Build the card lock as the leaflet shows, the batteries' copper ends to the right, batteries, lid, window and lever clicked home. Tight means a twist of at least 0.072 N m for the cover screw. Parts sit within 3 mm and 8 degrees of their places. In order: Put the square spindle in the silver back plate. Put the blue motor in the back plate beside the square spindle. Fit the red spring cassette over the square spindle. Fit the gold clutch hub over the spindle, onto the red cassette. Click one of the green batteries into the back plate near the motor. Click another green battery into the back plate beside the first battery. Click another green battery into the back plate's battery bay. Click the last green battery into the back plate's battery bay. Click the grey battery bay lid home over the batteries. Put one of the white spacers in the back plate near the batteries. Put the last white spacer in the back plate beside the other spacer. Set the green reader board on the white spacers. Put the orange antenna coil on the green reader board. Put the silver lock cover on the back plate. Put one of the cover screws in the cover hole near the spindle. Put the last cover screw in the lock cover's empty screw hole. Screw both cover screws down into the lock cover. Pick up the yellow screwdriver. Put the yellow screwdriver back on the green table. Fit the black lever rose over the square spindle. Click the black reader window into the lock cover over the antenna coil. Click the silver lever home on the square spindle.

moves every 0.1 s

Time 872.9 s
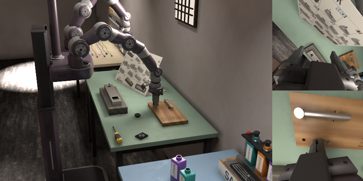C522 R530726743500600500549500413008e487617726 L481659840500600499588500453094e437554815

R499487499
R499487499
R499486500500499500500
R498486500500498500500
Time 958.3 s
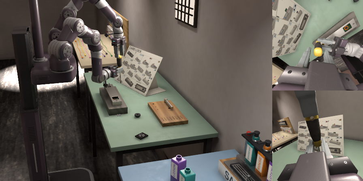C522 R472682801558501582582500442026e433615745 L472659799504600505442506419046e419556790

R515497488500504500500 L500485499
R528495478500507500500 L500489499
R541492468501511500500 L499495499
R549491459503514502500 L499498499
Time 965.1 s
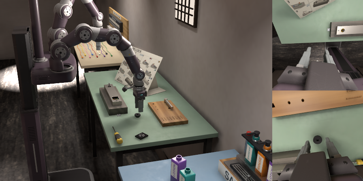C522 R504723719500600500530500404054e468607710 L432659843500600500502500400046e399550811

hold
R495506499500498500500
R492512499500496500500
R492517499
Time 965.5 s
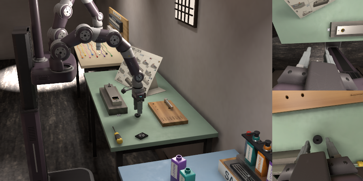C522 R502725719500600500532500405054e468608710 L432659843500600500502500400046e399550811

R496517499500498500500
R498515499
R499510499
hold
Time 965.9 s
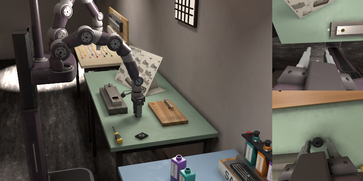C522 R501732719500600500534500406054e469614711 L432659843500600500502500400046e399550811

R499501499
hold
hold
R500499500500500500460
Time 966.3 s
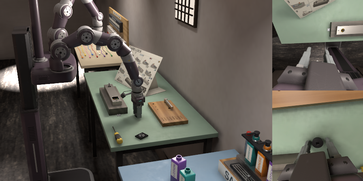C522 R501732719500600500534500406052e469614711 L432659843500600500502500400046e399550811

R500499500500500500460
R499499500500500500461
hold
R499497500
R498489503500498500500
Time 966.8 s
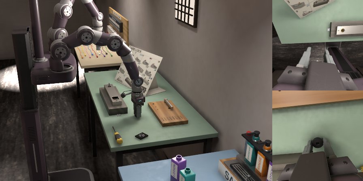C522 R501732719500600500534500406039e469614711 L432659843500600500502500400046e399550811

R495479510500495500500
R489474526500489500500
R482474542500482500500
R477476553500476500500
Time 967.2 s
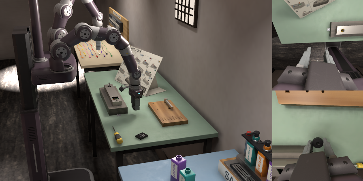C522 R497723729501600499548499412039e465605718 L432659843500600500502500400046e399550811

R475479558500473501500
R473480560500471501500
R472480559501469501500
R469481557501468501500
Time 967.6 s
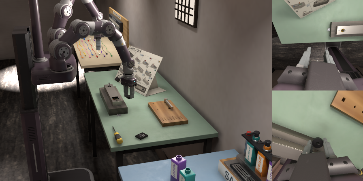C522 R486714754501600499580499440039e455598733 L432659844500600500502500400046e399550811

R466481556501468501500 L499499499
R464480555501468500500
R463480553501468500500
R460481551500470501500
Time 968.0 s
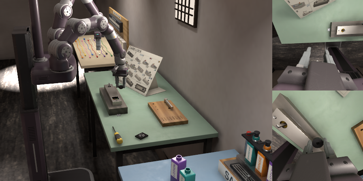C522 R474707774501600500597499476039e443594745 L432659844500600500502500400046e399550811

R459482550500472501500
R460485547500475501500
R463489542501479501500
R473498530501485501500
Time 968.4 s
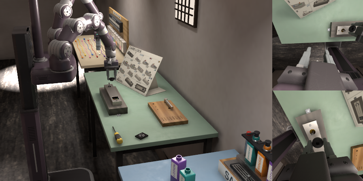C522 R455700796500600499598500518039e431593755 L432659844500600500502500400046e399550811

R484505518501491500500
R493506507
hold
R499500499
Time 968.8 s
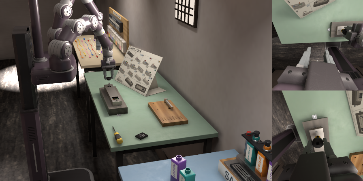C522 R451702802500600500597500526039e429595758 L432659844500600500502500400046e399550811

hold
hold
R499500497
R500501495
R501502494
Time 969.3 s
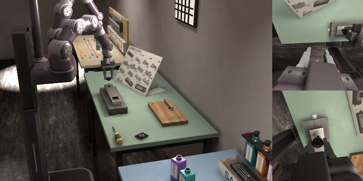C522 R451702801500600500597500526039e429595757 L432659844500600500502500400046e399550811

R500503494
R500503495
R500503496
R500503496
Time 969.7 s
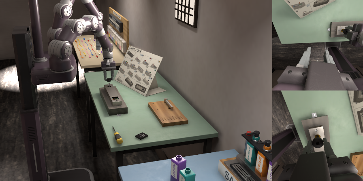C522 R452704799500600500597500526039e430596757 L432659844500600500502500400046e399550811

R500504497
R500504498
R499503498
R499502499
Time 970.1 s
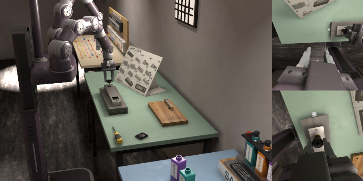C522 R452706799500600500597500526039e430597757 L432659844500600500502500400046e399550811

R499502499
R500502499
R499503499
R499504499
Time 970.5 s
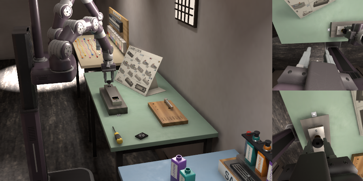C522 R452707799500600500597500526039e430598758 L432659844500600500502500400046e399550811

R499504498
R499504498
R499504498
R499504499
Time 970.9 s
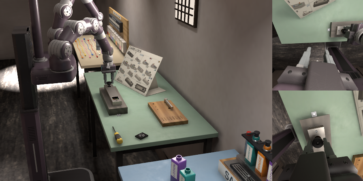C522 R451709798500600500597500526039e430600758 L432659844500600500502500400046e399550811

R500504499
R500505499
R499505498
R499502499
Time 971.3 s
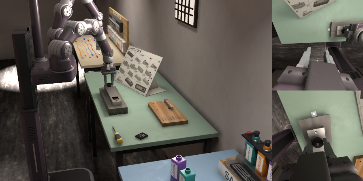C522 R452712798500600500597500526039e431602758 L432659844500600500502500400046e399550811

hold
hold
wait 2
R500500499
hold
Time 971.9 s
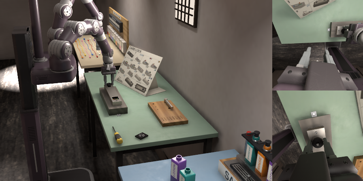C522 R452712799500600500597500526039e431602758 L432659844500600500502500400046e399550811

R500501498
R499501498
R499502499
R499503499
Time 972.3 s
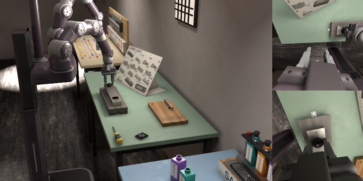C522 R452713798500600500597500526039e431603759 L432659844500600500502500400046e399550811

R499503499
R499504498
R499503498
R499502498
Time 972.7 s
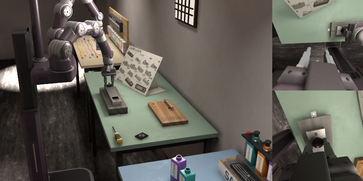C522 R452715799500600500597500526039e431604759 L432659844500600500502500400046e399550811

L499499498
hold
hold
R499500498500500500510
R499500498500500500507
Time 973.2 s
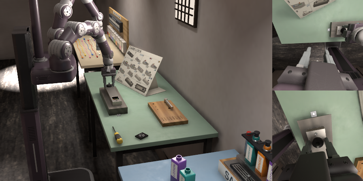C522 R452715798500600500597500526048e431604759 L432659844500600500502500400046e399550811

hold
R500499499
R500497499
R500487499
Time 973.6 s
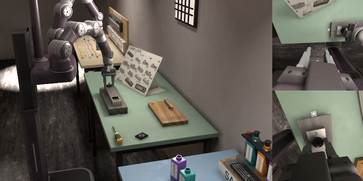C522 R452714798500600500597500526046e431604759 L432659844500600500502500400046e399550811

R501477496500500500500
R506474482500502500500
R513477465500506500500
R519488449500509500500
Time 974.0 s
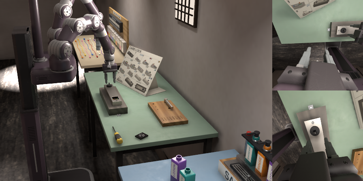C522 R456705789500600501598499520046e433594754 L432659844500600500502500400046e399550811

R523499440499511500517
R524505437499512500500
R524506436499513500500
R524506436500514500500
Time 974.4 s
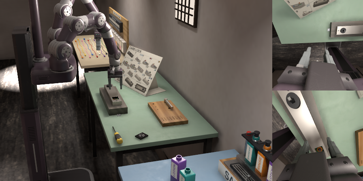C522 R466707763500600500600500503063e442589741 L432659844500600500502500400046e399550811

R524506436500514500500
R524506435499515500500
R524507435499516500500
R524507435499516499500
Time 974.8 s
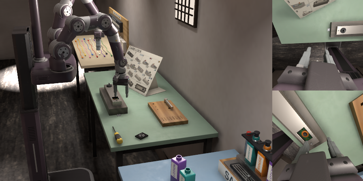C522 R477710737499600501598501480063e452588725 L432659843500600500502500400046e399550811

R524507435499516499500
R524507436499516499500
R524507436499516500500
R524507435499515500500
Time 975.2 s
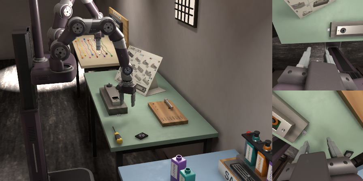C522 R486712714500600501592501461063e460591707 L432659843500600500502500400046e399550811

R525507435499515499500
R524507435498515499500
R524506435498514500500
R524507436499514500500
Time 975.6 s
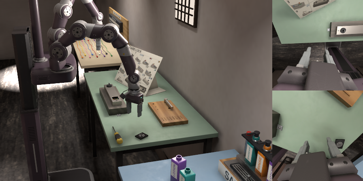C522 R498715684499600501581501441063e465596689 L432659843500600500502500400046e399550811

R524508437499513499500
R522510440499511499500
R520512447499509499500
R514514462499507500500
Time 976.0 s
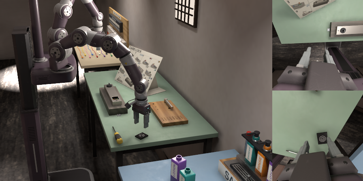C522 R507719663500600501571501430063e467606673 L432659843500600500502500400046e399550811

R508514477499505500500
R503509490
hold
R499500500499500499500
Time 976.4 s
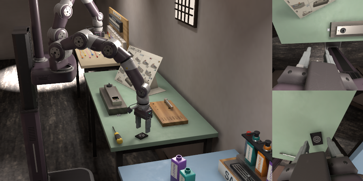C522 R509724657500600500568501427063e468612670 L432659843500600500502500400046e399550811

hold
hold
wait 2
R499499501
R499498501
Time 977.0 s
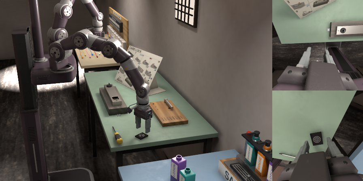C522 R509724657500600500568500427063e468612670 L432659843500600500502500400046e399550811

hold
hold
hold
R496506500
R493513499500501500500
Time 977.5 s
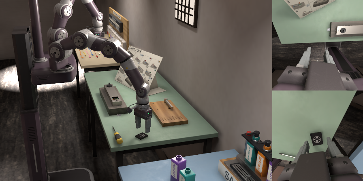C522 R509724657500600500568500427063e468612670 L432659843500600500502500400046e399550811

R493518499
R496518499
R498515499
R500510500
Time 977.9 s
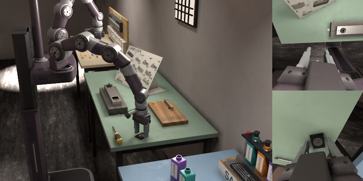C522 R507731657500600500568500426063e468619669 L432659843500600500502500400046e399550811

hold
hold
hold
R498499500
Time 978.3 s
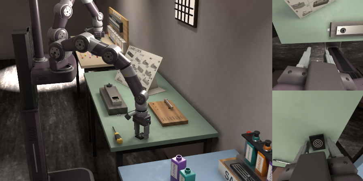C522 R507733657500600500568500426063e468620669 L432659843500600500502500400046e399550811

R499499500500500500460
R499499500500500500460
R499499500500500500460
R499499500500500500490
